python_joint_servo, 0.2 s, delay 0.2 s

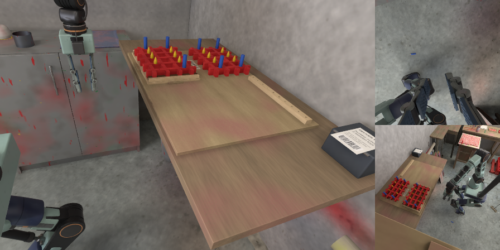R joints -29 18 28 108 -10 56 -29, 302 347 863, 1 -1 -100, 100 0 1, 34. Torso joints 201. Base. Camera 328 -466 1273, 35 73 -59, 93 -36 10
arm.servo_j([-0.503, 0.310, 0.482, 1.889, -0.180, 0.986, -0.506])
arm.gripper.move(0.034)
torso.move(0.201)
base.move(0.000, 0.000, 0.000)

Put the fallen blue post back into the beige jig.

arm.servo_j([-0.501, 0.302, 0.484, 1.884, -0.175, 0.997, -0.509])
torso.move(0.158)
